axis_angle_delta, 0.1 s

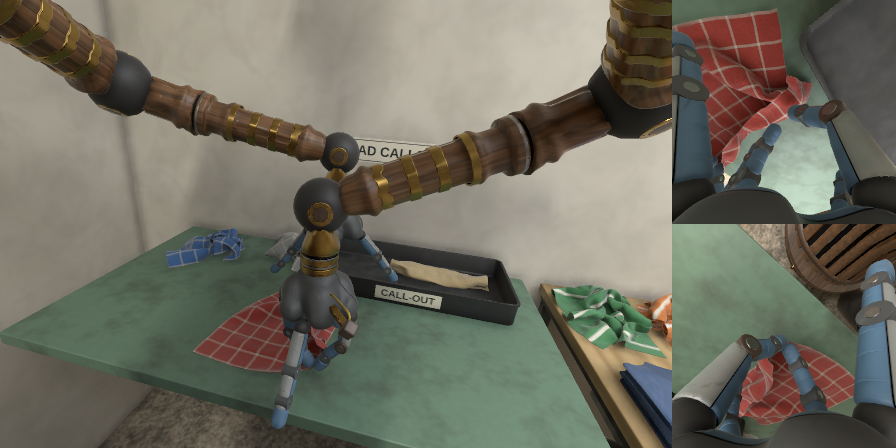R 398 -65 50, -1 0 -100, 9 100 0, 0, tips 0 -8 179, 128 0 172, -1 10 181, -116 0 177. L 614 -32 92, 0 0 -100, 98 18 0, 20, tips 0 21 179, 133 0 168, 0 -19 178, -140 0 163. Base. Camera -42 -196 485, 90 22 -36, 26 -96 6

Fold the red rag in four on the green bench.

right position: 0.0 0.0 0.0; rotation: -1.00 -0.05 -0.07 0.1; gripper: 0.0; thumb: 0.0 1.1 -0.6; index: 0.1 0.0 0.0; middle: 0.1 -1.9 -1.2; ring: 0.0 0.0 0.0
left position: 0.0 0.0 0.0; gripper: 2.5; thumb: 0.0 0.1 0.0; index: 0.8 0.0 -0.6; middle: 0.0 -0.4 0.1; ring: -0.6 0.0 -0.5
base: 0.0 0.0 0.0
